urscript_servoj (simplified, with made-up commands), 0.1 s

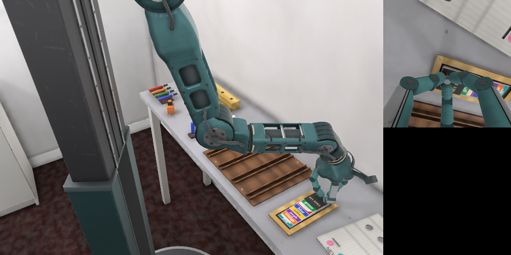R joints -1 9 77 15 -49 156, 495 28 38, 0 0 -100, -94 -33 1, 9, tips 0 -12 152, 11 6 152, -11 6 152. Torso joints 821. Base. Camera 151 -603 752, -5 81 -58, 100 2 -5
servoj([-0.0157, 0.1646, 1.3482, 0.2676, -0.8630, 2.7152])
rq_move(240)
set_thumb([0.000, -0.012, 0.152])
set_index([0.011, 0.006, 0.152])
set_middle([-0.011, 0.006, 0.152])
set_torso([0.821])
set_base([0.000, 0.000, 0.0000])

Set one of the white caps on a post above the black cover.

servoj([-0.0136, 0.1739, 1.3171, 0.2738, -0.8417, 2.7049])
rq_move(255)
set_thumb([0.000, -0.010, 0.150])
set_index([0.007, 0.004, 0.150])
set_middle([-0.007, 0.004, 0.150])
set_base([0.000, 0.000, -0.0002])
